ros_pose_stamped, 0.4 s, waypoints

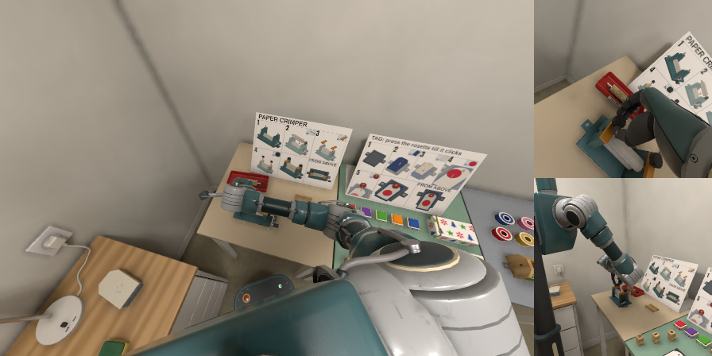R 478 -13 106, 0 1 -100, 95 -31 -1, 20, tips 16 28 124, 23 64 126, 6 64 125, -10 43 56, -22 42 51. Base. Head -17 57. Camera 120 -23 779, 52 -15 -84, -29 -96 0
pose: {position: {x: 0.4780, y: -0.0135, z: 0.1060}, orientation: {x: -0.809, y: -0.588, z: 0.000, w: 0.004}}
gripper: {position: 0.0203}
thumb: {thumb_x: 0.0158, thumb_y: 0.0285, thumb_z: 0.1242}
index: {index_x: 0.0233, index_y: 0.0641, index_z: 0.1256}
middle: {middle_x: 0.0063, middle_y: 0.0636, middle_z: 0.1250}
ring: {ring_x: -0.0101, ring_y: 0.0426, ring_z: 0.0559}
little: {little_x: -0.0217, little_y: 0.0415, little_z: 0.0511}
base: {forward: 0.0000, left: 0.0000, turn_left: 0.000}
head: {pan: -0.294, tilt: 1.000}

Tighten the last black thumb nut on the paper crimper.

pose: {position: {x: 0.4776, y: -0.0125, z: 0.1065}, orientation: {x: -0.919, y: -0.395, z: -0.001, w: -0.002}}
gripper: {position: 0.0212}
thumb: {thumb_x: 0.0153, thumb_y: 0.0276, thumb_z: 0.1244}
index: {index_x: 0.0234, index_y: 0.0651, index_z: 0.1256}
middle: {middle_x: 0.0064, middle_y: 0.0646, middle_z: 0.1252}
ring: {ring_x: -0.0102, ring_y: 0.0428, ring_z: 0.0555}
little: {little_x: -0.0212, little_y: 0.0411, little_z: 0.0515}
base: {forward: 0.0002, left: 0.0001, turn_left: 0.000}
